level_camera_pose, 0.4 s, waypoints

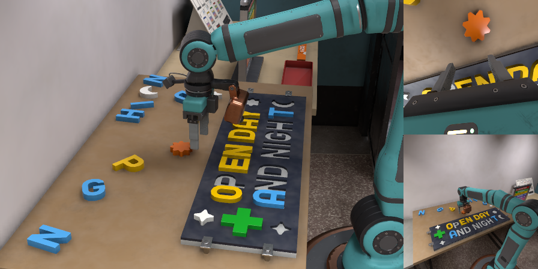R -9 653 1214, 0 100 -1, 29 1 96, 70. Base. Camera 718, 0 47 88, 100 0 0
R498663553500600499529501596070 B500500500

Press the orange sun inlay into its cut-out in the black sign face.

R486669564500600500535500594070
